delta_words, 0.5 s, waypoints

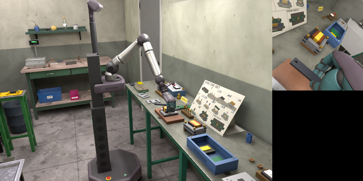R 238 664 1448, 3 100 3, 49 1 -87, 15, tips 16 28 124, 20 59 126, 5 57 125, -12 54 122, -28 54 109. Base. Camera 1625, -1 33 94, 100 4 0

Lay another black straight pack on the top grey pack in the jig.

R left 37 down 38 away 43 cw 4 close 15t499521493i500488496m500494498r500497499l500500500 B500500500
